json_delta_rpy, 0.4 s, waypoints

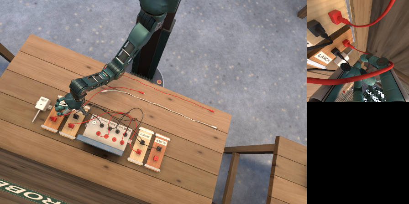R 634 -283 148, 61 -56 -56, 33 -47 82, 24, tips 0 30 107, 14 8 152, -14 8 152. Base. Camera 728 119 1194, -31 5 -95, -34 93 16

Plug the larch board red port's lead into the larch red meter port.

{"arm": {"position": {"x": -62.1, "y": 85.5, "z": 21.0}, "rotation": {"roll": 17.3, "pitch": -19.1, "yaw": -6.8}, "grip": 0.16, "thumb": {"thumb_x": 0.0, "thumb_y": -0.1, "thumb_z": 0.0}, "index": {"index_x": 0.3, "index_y": -0.1, "index_z": 0.1}, "middle": {"middle_x": 0.4, "middle_y": 0.4, "middle_z": 0.0}}}
